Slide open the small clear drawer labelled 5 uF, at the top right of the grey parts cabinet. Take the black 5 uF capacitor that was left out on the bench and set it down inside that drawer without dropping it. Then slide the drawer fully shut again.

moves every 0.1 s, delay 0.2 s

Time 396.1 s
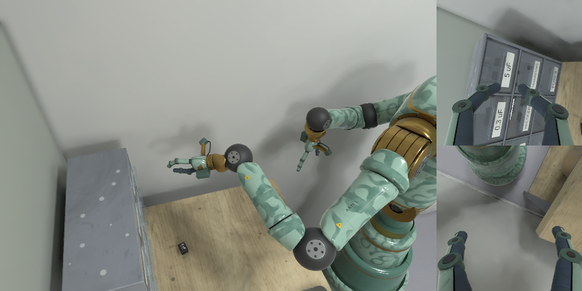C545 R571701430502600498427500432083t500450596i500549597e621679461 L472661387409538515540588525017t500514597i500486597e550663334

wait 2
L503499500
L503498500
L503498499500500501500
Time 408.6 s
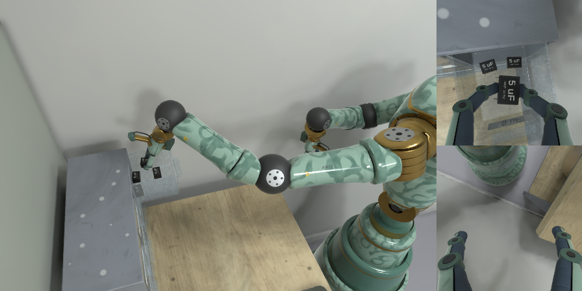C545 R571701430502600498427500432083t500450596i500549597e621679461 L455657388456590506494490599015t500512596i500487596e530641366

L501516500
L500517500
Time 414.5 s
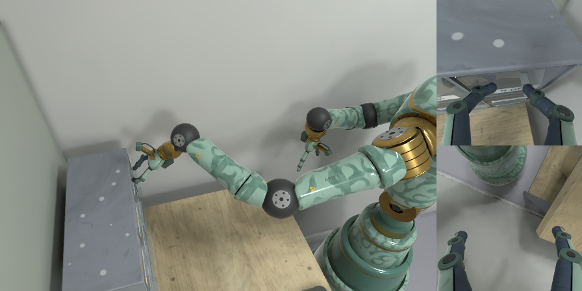C545 R571701430502600498427500432083t500450596i500549597e621679461 L448663384424564492490500599026t500519596i500482596e534652358

L526492506t500527500i500469499e504500485
L532487508t500522500i500476498e504497483
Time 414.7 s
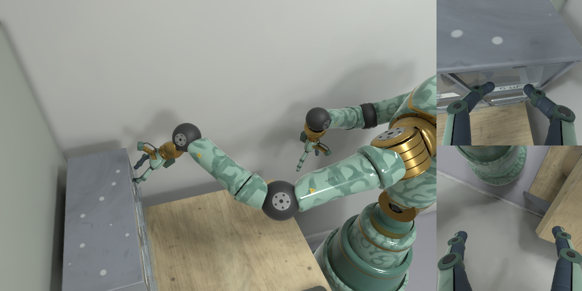C545 R571701430502600498427500432083t500450596i500549597e621679461 L449663385424564492490500599034t500522596i500478598e534652357

L534484509i500487499
L532484508t500506499i500497499
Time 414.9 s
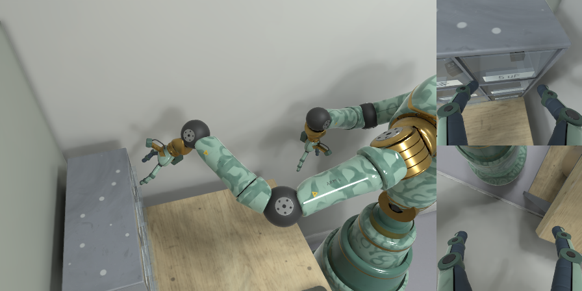C545 R571701430502600498427500432083t500450596i500549597e621679461 L455661386424564492490500599071t500540597i500458598e535652353

L527486506
L519490504
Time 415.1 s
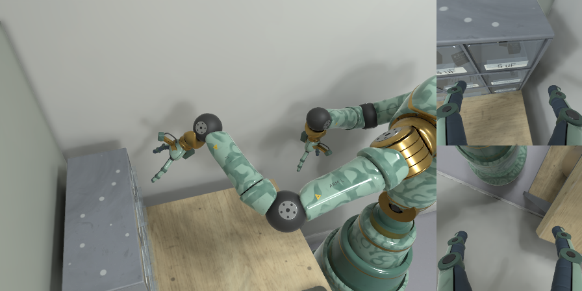C545 R571701430502600498427500432083t500450596i500549597e622679461 L462658389424564492490500599083t500547597i500450597e536652349

L512493503t500501500
hold
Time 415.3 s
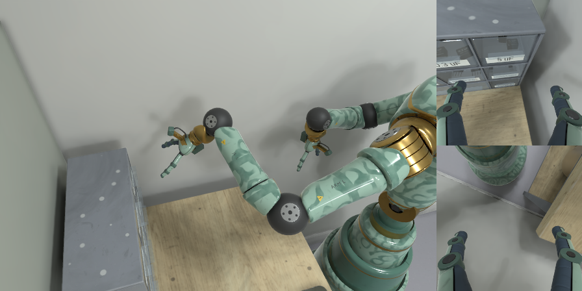C545 R571701430502600498427500432083t500450596i500549597e622679461 L467655390424564492490500599083t500549596i500451597e537651347

hold
hold
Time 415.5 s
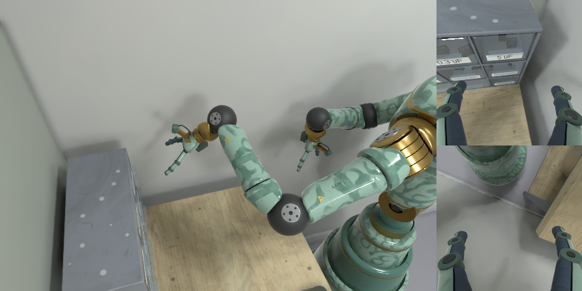C545 R571701430502600498427500432083t500450596i500549597e621679461 L469654390424564492490500599083t500550596i500451597e537651347

hold
hold
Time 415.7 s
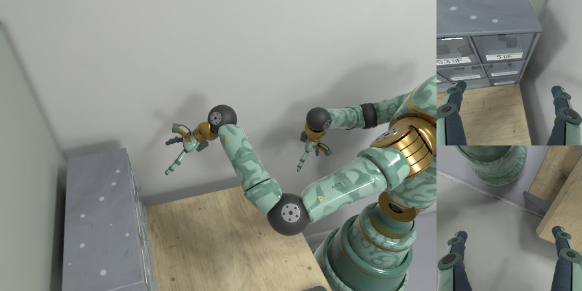C545 R571701430502600498427500432083t500450596i500549597e621679461 L469654390424564492490500599083t500550596i500451597e537651347

hold
hold
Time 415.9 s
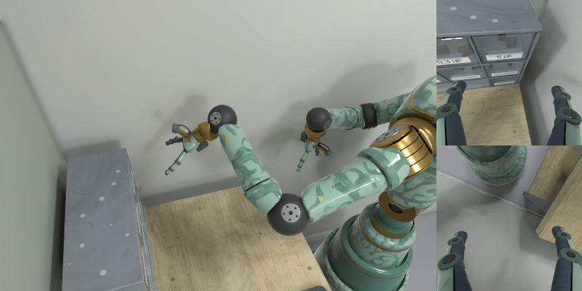C545 R571701430502600498427500432083t500450596i500549597e621679461 L469654390424564492490500599083t500550596i500451597e537651347

hold
hold
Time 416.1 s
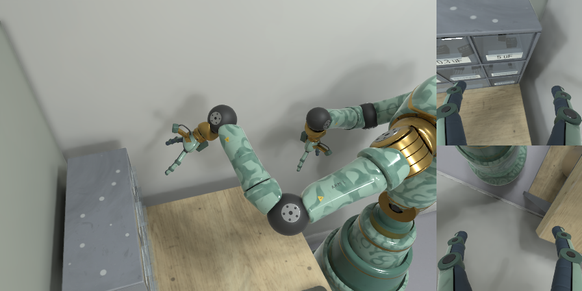C545 R571701430502600498427500432083t500450596i500549597e621679461 L469654390424564492490500599083t500550596i500451597e537651347

hold
hold
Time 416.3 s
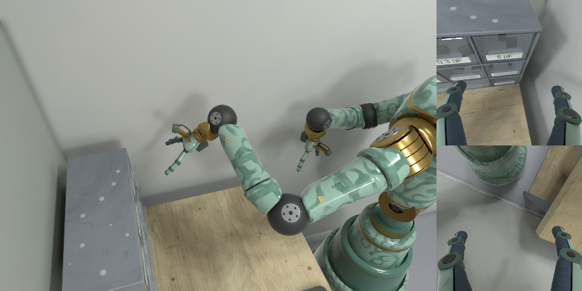C545 R571701430502600498427500432083t500450596i500549597e621679461 L469654390424564492490500599083t500550596i500451597e537651347

done
